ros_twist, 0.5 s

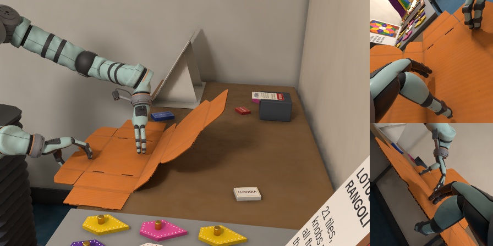R 443 -63 2, 47 25 -85, 75 40 53, 53, tips 13 7 105, 17 72 106, 4 73 105. L 595 40 24, 0 0 -100, -31 95 0, 79, tips 13 6 105, 18 -85 105, 4 -85 105. Base. Camera 877 -1057 556, -12 92 -38, 99 14 2

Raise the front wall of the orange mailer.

right_twist: {linear: {x: 0.033, y: -0.003, z: 0.097}, angular: {x: -0.24, y: 0.45, z: -0.01}}
right_gripper: {position: 0.008}
right_thumb: {thumb_x: 0.005, thumb_y: 0.065, thumb_z: -0.014}
right_index: {index_x: 0.000, index_y: -0.039, index_z: -0.006}
right_middle: {middle_x: 0.000, middle_y: -0.022, middle_z: -0.004}
left_twist: {linear: {x: 0.000, y: -0.002, z: -0.023}, angular: {x: 0.00, y: 0.01, z: 0.00}}
left_gripper: {position: 0.079}
left_thumb: {thumb_x: 0.000, thumb_y: 0.000, thumb_z: 0.000}
left_index: {index_x: 0.000, index_y: 0.000, index_z: 0.000}
left_middle: {middle_x: 0.000, middle_y: 0.000, middle_z: 0.000}
cmd_vel: {linear: {x: 0.000, y: 0.000}, angular: {z: 0.000}}
